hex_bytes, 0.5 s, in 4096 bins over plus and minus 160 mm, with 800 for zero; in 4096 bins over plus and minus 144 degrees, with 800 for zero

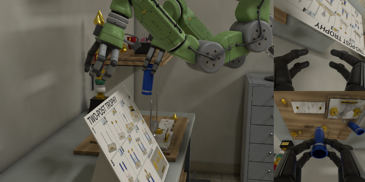R 51 237 1654, -38 93 6, -14 0 -99, 21, tips 19 -18 146, 18 19 146, -18 18 145, -18 -18 146. L -116 187 1163, -38 92 -12, 31 1 -95, 54, tips 18 35 134, 18 -35 134, -18 -34 134, -18 35 134. Base. Camera 1270, 0 19 98, 100 0 0

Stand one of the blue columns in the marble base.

882B1254F8067FC80EF2B7F97C781980084A8278008538328007AC8248028037FE80080080091E800800800800800800800800800800800800800800800
